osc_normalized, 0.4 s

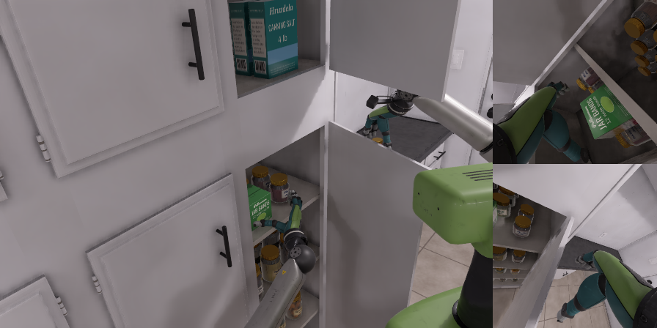R 654 -226 252, 0 0 -100, 100 0 0, 96, tips 15 -12 123, 21 106 124, 4 106 125, -13 107 122, -28 104 102. L 672 118 90, 86 49 14, -49 87 -1, 96, tips 15 34 109, 21 -126 110, 4 -127 111, -13 -127 108, -29 -117 93. Camera -210 387 742, 86 -20 -47, -27 -96 -9

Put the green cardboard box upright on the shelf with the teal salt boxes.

[0.000, 0.000, 0.000, 0.000, 0.000, 0.000, -1.00, 0.000, 0.000, 0.000, 0.000, 0.000, 0.000, 0.000, 0.000, 0.000, 0.000, 0.000, 0.000, 0.000, 0.000, 0.000, 0.304, 0.133, -0.150, 0.007, 0.013, -0.011, -1.00, -0.001, 0.002, 0.004, 0.000, 0.033, 0.027, 0.000, 0.026, 0.021, 0.000, 0.019, 0.014, 0.000, 0.000, 0.000]
